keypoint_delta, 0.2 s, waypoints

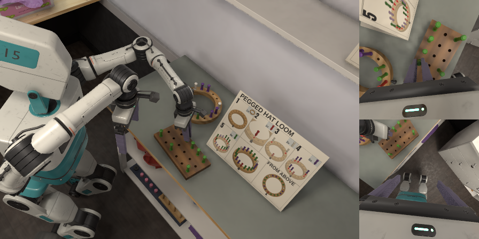R -105 862 599, 0 100 0, -19 0 -98, 128. L 120 1122 774, 16 99 -7, -38 0 -93, 14. Base. Camera 1178, 6 79 61, 100 -8 0

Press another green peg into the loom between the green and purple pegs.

L500496500505500513495500487 B500500500
